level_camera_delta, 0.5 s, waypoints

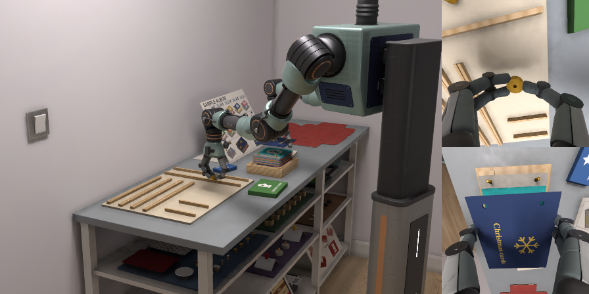R 224 619 2343, 0 100 0, -89 0 46, 123, tips 0 -72 146, 12 68 147, -12 68 148. L -27 678 2033, -1 100 0, 74 1 -67, 17, tips 0 18 129, 12 -15 131, -12 -15 131. Base. Camera 741, 0 26 96, 100 0 0

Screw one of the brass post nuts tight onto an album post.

R500500500500500500485t500521505i500484503m500482504 L480444503500479499485t500496498i500503498m500505498 B500500500
